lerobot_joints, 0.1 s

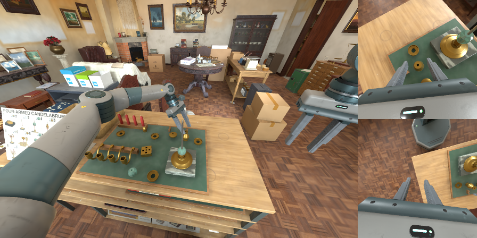R joints 140 69 -116 126 116 -98 84, 417 -378 1148, 0 0 -100, 49 87 0, 46. L joints 91 13 -101 58 -54 74 -81, 698 -19 951, -24 -44 -86, -88 48 0, 66. Torso joints 705. Base. Camera 143 2 1444, 80 3 -60, 4 -100 0
{"right_j1.pos": 140.2, "right_j2.pos": 69.1, "right_j3.pos": -116.1, "right_j4.pos": 126.1, "right_j5.pos": 115.9, "right_j6.pos": -97.7, "right_j7.pos": 83.7, "right_grip.pos": 36, "left_j1.pos": 91.1, "left_j2.pos": 13.4, "left_j3.pos": -100.8, "left_j4.pos": 58.4, "left_j5.pos": -53.6, "left_j6.pos": 74.5, "left_j7.pos": -80.8, "left_grip.pos": 52, "t1.pos": 705.3, "forward.pos": 0.0, "left.pos": 0.0, "turn_left.pos": 0.0}

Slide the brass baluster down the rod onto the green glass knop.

{"right_j1.pos": 140.2, "right_j2.pos": 69.1, "right_j3.pos": -116.1, "right_j4.pos": 126.1, "right_j5.pos": 115.9, "right_j6.pos": -97.7, "right_j7.pos": 83.7, "right_grip.pos": 36, "left_j1.pos": 90.2, "left_j2.pos": 13.2, "left_j3.pos": -101.0, "left_j4.pos": 57.9, "left_j5.pos": -53.9, "left_j6.pos": 73.9, "left_j7.pos": -81.4, "left_grip.pos": 52, "t1.pos": 705.2, "forward.pos": 0.0, "left.pos": 0.2, "turn_left.pos": 0.0}
